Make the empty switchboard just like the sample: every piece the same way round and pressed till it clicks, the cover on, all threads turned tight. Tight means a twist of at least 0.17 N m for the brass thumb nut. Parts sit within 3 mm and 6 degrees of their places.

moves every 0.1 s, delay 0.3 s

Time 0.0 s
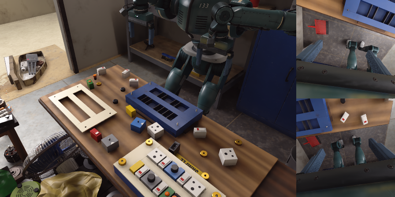C538 R490607501500600500427500569110e462563569 L560615447500600501427499569110e635571453

hold
B502502502
B507507506
B514514512
B520521518
B525527523
B528531527
B530533528
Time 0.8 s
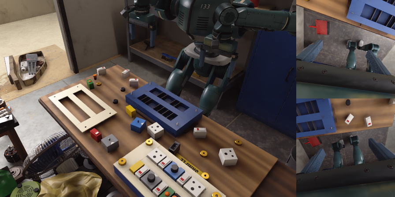C538 R492606493500600500426500567110e462563562 L564614441500600500426500567110e638571450

B531533529
B530532528
B527530526
B524526522
B519520518
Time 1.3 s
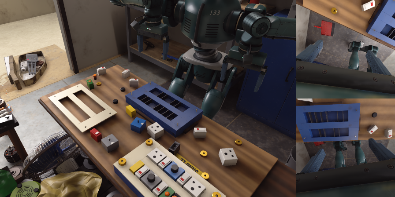C538 R503607460500600501419500559110e466563528 L580615416500600501419499559110e652571433

B513514513
B507507506
hold
B500500500
B501501501
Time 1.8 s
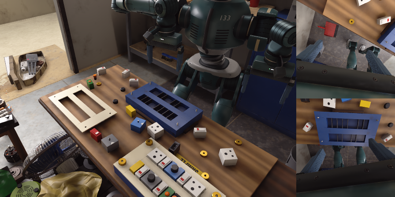C538 R513607440500600501415500553110e472563501 L593615401499600501415499553110e664571422

B502502502
B503503503
B503504503
B504504503
B505504504
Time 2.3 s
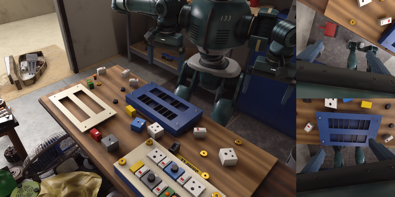C538 R513607439500600501415500552110e472563500 L593615400500600501415499553110e665571421

B505505505
B505506505
B505506505
B506506505
B507507506
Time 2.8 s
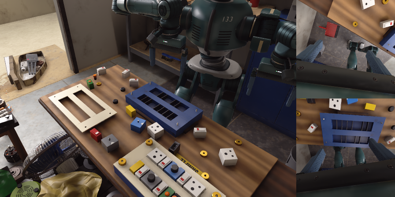C538 R515607434500600501414500551110e473563495 L596615397500600500414499551110e667571419

B507507506
B507507506
B507507507
B507507507
B507508507
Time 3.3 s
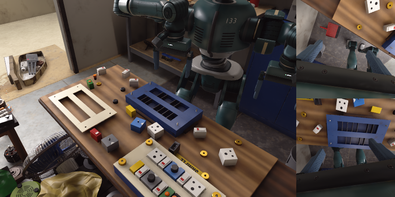C538 R519607428500600501413500549110e475563488 L600615392500600501413499549110e671571416

B507508506
B507508506
B507507507
B507507507
B507507506
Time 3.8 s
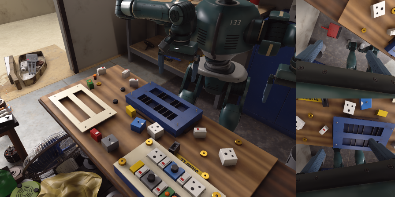C538 R523607421500600501412500547110e478563479 L605615387499600500412499547110e675571413

B507507506
B507506506
B506506505
B505506505
B505505505
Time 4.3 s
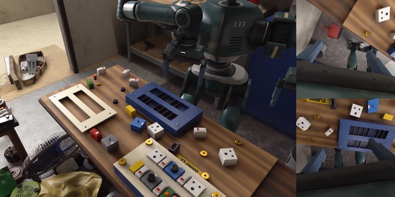C538 R527607414500600501411500545110e480563471 L610615382500600500411499545110e679571410

B505505504
B504504503
B503504503
B503503503
B502502502
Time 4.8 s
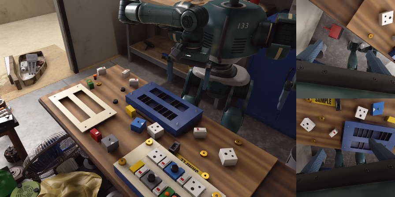C538 R530607409500600501410500543110e482563465 L613615379500600500410499543110e683571408

B502501501
hold
B500501501
hold
hold
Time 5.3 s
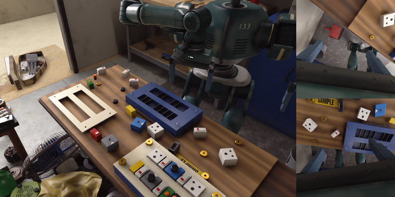C538 R531607407500600501409500542110e484563462 L615615377500600500410499543110e684571407

hold
hold
hold
hold
hold
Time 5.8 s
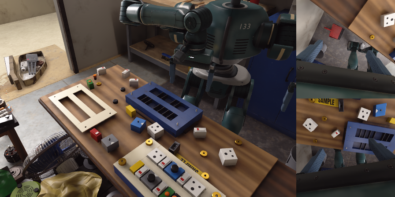C538 R532607407500600501409500542110e484563462 L615615377500600500409499542110e685571407

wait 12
R494502499500503500460
R487506498500506500460
R476511497500511500460
R466515495500515500462
R461517494499517500500
R463517495500516500500
R473512496500512500500
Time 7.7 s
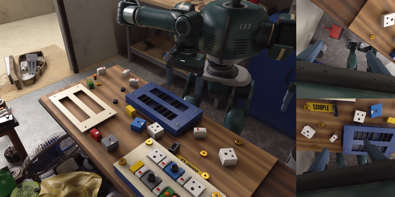C538 R524610406500600501415500553083e481565464 L615615377499600500409499542110e685571407

R483507498500508500500
R492503499
R498500500500501501500
R500500500
hold
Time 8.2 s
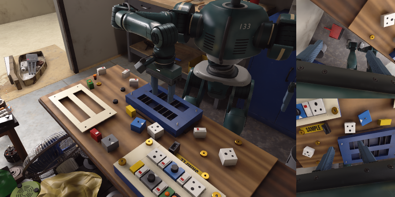C538 R509617404501600500430500571059e475570470 L615615377500600500409499542110e685571407

R499500500500500500497 L499500500500500500460
R494501499 L494503499500498500460
R487504499 L487506499500495500460
R475509498 L474511498500492500461
R463512497 L463516496500490500500
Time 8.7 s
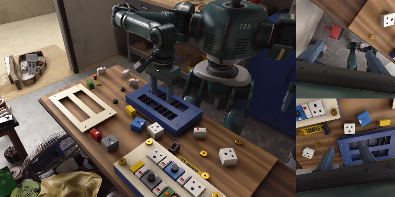C538 R508617404500600500430500571059e474570470 L615615377499600500409499542102e684571407

R454515496e489508513 L455520495500488500500
R450517496500499500500e490508513 L451521495499488500500
R448516496 L450522495499488500500
R448516496 L451523495499488500500e453500484
R449517496 L452526495500487500500e453503487
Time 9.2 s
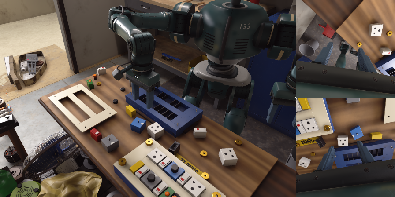C538 R490623403500600501430500571056e470574474 L596623376500600501403500525059e672569399

R449517496 L455530495500488500500e454509489
R451521496 L465535496499489500500e464513492
R454525496 L477536497499491501500
R464531497 L488529498499494501500
R477533498 L496519499
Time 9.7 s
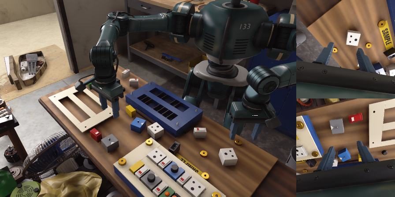C538 R461632402501600500430500571056e468579476 L570638375501600501400501502059e645571391

R489527499499499501500 L500508500500499500500
R496518499 L501502500
R499508500 L500500500
hold
R501500500
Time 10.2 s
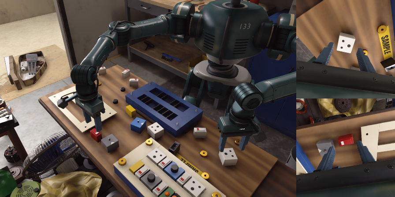C538 R447648402500600500429500570056e469587473 L566649374501600500400501494059e638577390

hold
hold
R501504500
R502509501500499500500
R501515501
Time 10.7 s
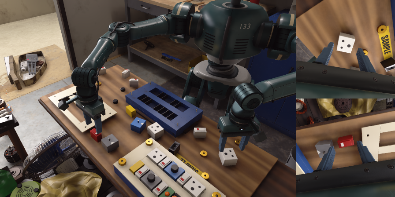C538 R447649402500600500429500570056e469588473 L566649374500600500400500494059e638577390

R500518501
R501516500
R501510500
R500505500
hold
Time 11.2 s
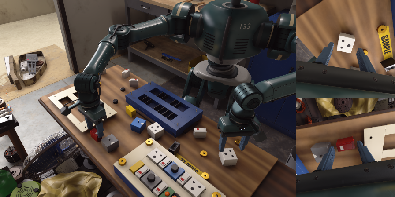C538 R447656402500600500428500570056e469591473 L566649374500600500400500494059e638577390

hold
hold
R500500500500500500460
R500500500500500500460
R500500500500500500460
R500500500500500500460
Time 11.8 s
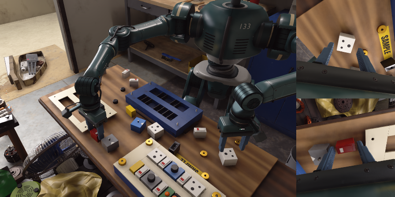C538 R448658402500600500428500570056e469592473 L566649374500600500400500494059e638577390

R500500500500500500490
R500500500500500500490
R500496500500500500490
R500489500
R503478501500503500500
R508465502500510500500
R519460505500519500500
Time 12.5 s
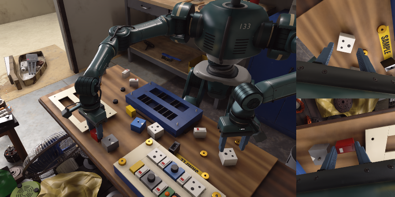C538 R448658402500600500428500570044e469592473 L566649374500600500400500494059e638577390

R534465510500527499500
R545477514500531499500
R552490516500533499500e494488513
R555498516501534499500
R556501516501534499500
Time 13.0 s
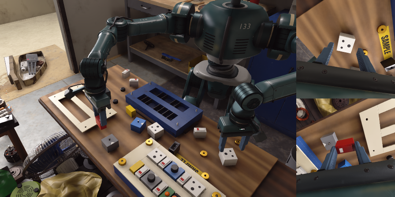C538 R456641404500600499450500586044e466584478 L566649374500600500400500494059e638577390

R556501516500533499500
R556501516500533499500
R557501516500534498500
R557501516500534499500
R554503516500532499500e510492485
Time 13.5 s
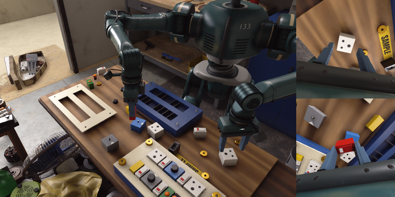C538 R486638412499600500510500599044e465579483 L566649374500600500400500494059e638577390

R549507514500529499500e511492484
R536511511500522499500e509498486
R520513506500512499500
R508511502500505499500
R502505500500502500500
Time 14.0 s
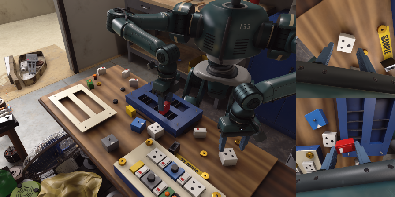C538 R516639419500600500565500576044e469576476 L566649374500600500400500494059e638577390

R500501500
hold
hold
R500504500
R500508500
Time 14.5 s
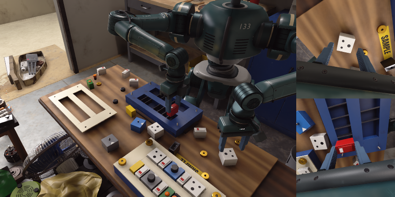C538 R522643421500600500574500568044e470577473 L566649374500600500400500494059e638577390

R500509500
R500508500
R500508500
R500507500
R500506500
R500506500
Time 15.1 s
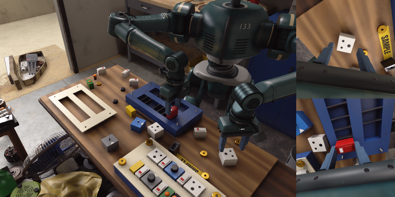C538 R522647421500600500574500568044e470579473 L566649374500600500400500494059e638577390

hold
hold
R499505500 L500504501
R499510500 L499510503
R499513500 L499516503
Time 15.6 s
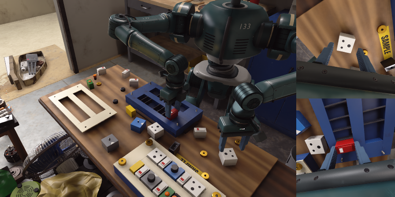C538 R522650421500600500574500568044e470580472 L566649374500600500400500494059e638577390

R499513500 L499519501
R499515500 L500517500
R499518500 L500513499
R499515500 L500507499
R499514500
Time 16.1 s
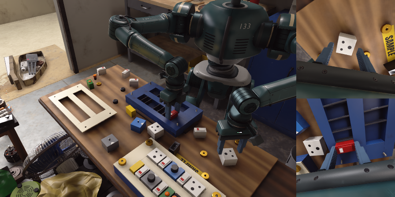C538 R522652421500600499574500568044e470582472 L566655376500600500400500494059e637580389

R499507500
R499500500
R499499500
hold
hold
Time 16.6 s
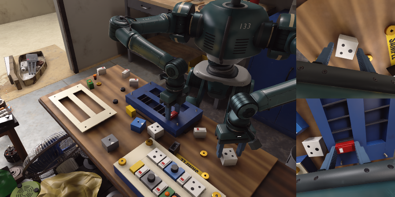C538 R522653421500600500574500568044e470582472 L566659376500600500400500494059e637581389

hold
R500499500500500500512 L500500500500500500460
L500500500500500500460
L500501500500500500460
L500501500500500500460
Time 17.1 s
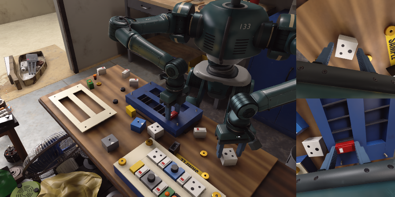C538 R522653421500600500574500568044e470582472 L566659376500600500400500494058e637581389

R500499500 L500500500500500500490
R499493500 L500495500500500500490
R497486499500502500503 L499487501500500500490
R487482493500508500500 L498474503500498500500
R473482486500516500500 L496464508500495500500
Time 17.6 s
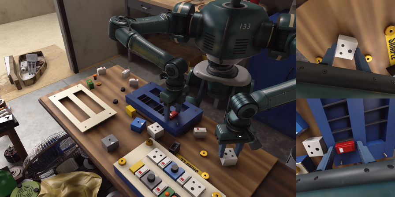C538 R522652421500600500574500568056e470582472 L566658376500600500400500494044e637581389

R461487480500527500500 L488462519500491500500e495476505
R455494477500535500500e496498507 L481468531500487500500
R452498475500539500500e498498504 L477480539500486500500
R452500474499540500500 L475492543500486500500
R453501474499540500500 L473498545500486501500
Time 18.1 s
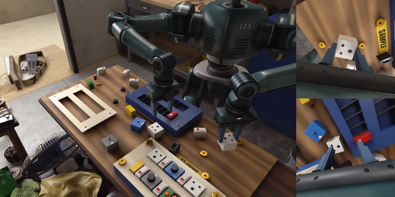C538 R508644414500600500591500541059e468579476 L562642382500600500401500484044e637573390

R452500475500540500500 L472500546500485501500
R452500475500539501500 L473501545500485500500
R453502475500539501500 L473501545500486500500
R457506477500536500500 L473501546500486501500e464492514
R463509480499531501500 L473502546500485501500e465492516
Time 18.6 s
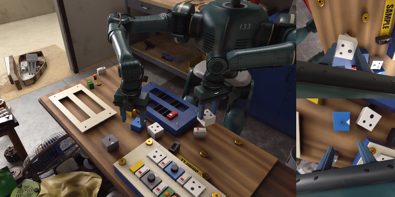C538 R481644401501600500594499465059e469580475 L549638407500600500410500457044e623567394

R477511487499519501500 L476505541500487501500e466497516
R490512494500508501500 L479509533500490501500e471501514
R498508497 L487512521500493500500
R500503499 L495512509
L499507502
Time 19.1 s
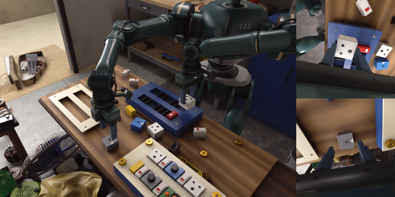C538 R462648392501600500563500422059e474584466 L535640432500600500423500436044e604564402

R501500500500500500500
hold
hold
L500501503
L501502506
L501504505
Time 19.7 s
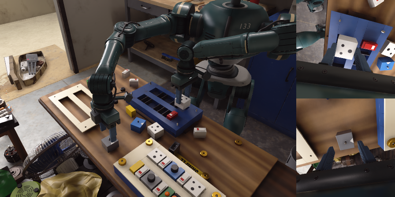C538 R462649392500600500562500422059e475585465 L533644436500600500426500433044e598565405

L500505502
L500507500
L500508500
L500507500
L500506499
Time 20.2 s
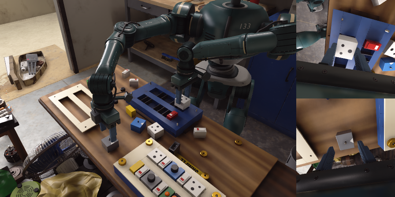C538 R462649392500600500562500422059e475585465 L533646437500600500426500433044e597566405

L500506499
L500506500
hold
hold
R500505500 L501506500
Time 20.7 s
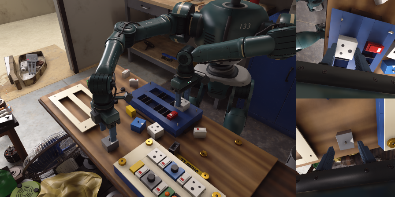C538 R462649392500600500562500422059e475585465 L533650437500600500426500433044e596568405

R500510501 L501510500
R499516501 L500513499
R499519500 L500513499
R500517499 L501515499
R500512499 L501518499
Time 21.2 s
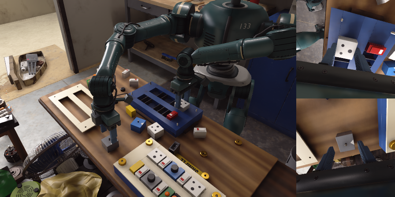C538 R462652392500600500562500422059e475586465 L533652437500600500426500432044e596569405

R499506499 L501515499
R499503500 L501514499
L501507499
L501501500
L501499500
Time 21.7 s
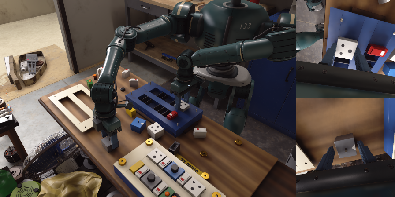C538 R462658392500600500562500422059e475590464 L533653437500600501426501432044e596570405

hold
hold
hold
R500500500500500500460 L501499500499500500512
R500500500500500500460
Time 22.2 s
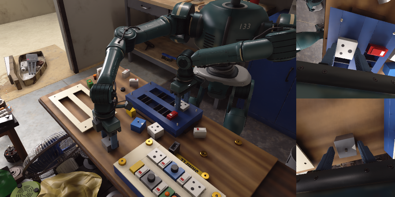C538 R461658392500600500562500422059e475590464 L533653437500600501426501433044e596570405

R501500500500500500460 L500499499
R500500500500500500460
R500499500500500500490 L500499500
R500493500500500500490 L500494500
R501484500500498500490 L502487499
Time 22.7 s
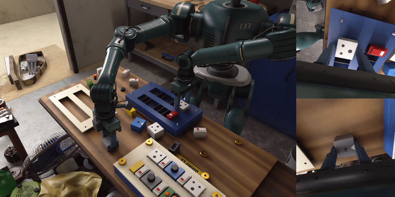C538 R462658392500600500562500422044e475590464 L533653437500600500426500432056e596570405

R503470504500491500500 L513481493
R507460510500483500500 L526478486
R516462523500473500500 L537483480
R526470535500465500500e479479536 L545489475e548488485
R531484542501461500500e479486539 L548493473e552491487
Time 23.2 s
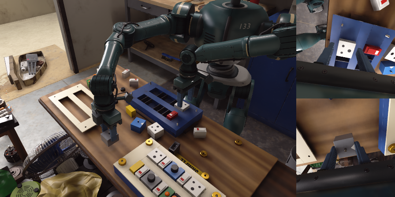C538 R462649393500600500569500428044e474586466 L537647435500600500426500433056e599567404

R534495546501460499500e482494537 L548495474e555495489
R535500547501461499500 L547496473501499499500e554498493
R535501547501461500500 L547496473e555500497
R536501547501460500500 L548495473e557502501
R535502547501461499500 L548495474e556505505
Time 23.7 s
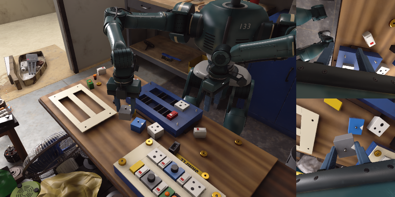C538 R479638413500600499599500488044e464577485 L562641420499600500426499432056e626561395

R532505544501464499500 L548495473e556506509
R528509538501469500500 L547496474e553508513
R519513524501480500500 L547496473e551511516
R509514511501490499500 L546495473500500500500e548513519
R503509503 L543496475e541513520
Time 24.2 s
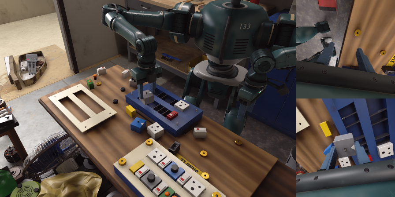C538 R498639438500600499582501557044e459578501 L588638404500600500427500432056e658563396

R501503501 L538496478e532512518
L527497484500500499500
L516499490
L508500495
hold
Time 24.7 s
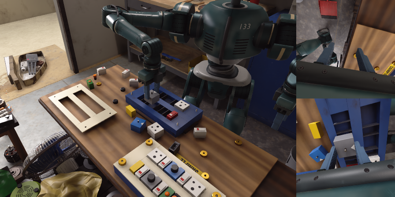C538 R502643442500600500574500568044e459580503 L610636389499600500427499432056e683570406

hold
hold
R501504500
R502508500
R501509500
R500508500
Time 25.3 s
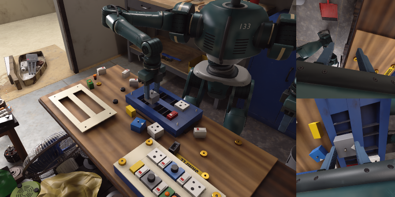C538 R502643442500600500574500568044e459580503 L613636388500600500427500432056e686572407

R500508500
R500507500
R500506500
R500505500
R500503500
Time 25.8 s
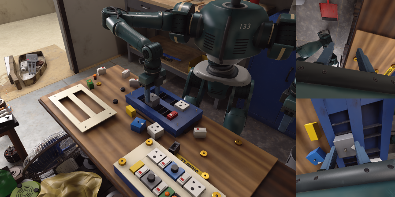C538 R502648442500600500574500568044e459582502 L613636388500600500427500432056e686572407

hold
hold
R500506500
R500510500
R500512500
R500512501
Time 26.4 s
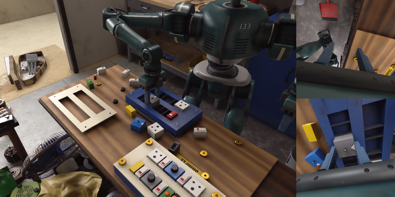C538 R502650442500600500574500568044e459582502 L613636388500600500427500432056e686572407

R500515501
R500518501
R500515501
R500514501 L499500499
R500507501
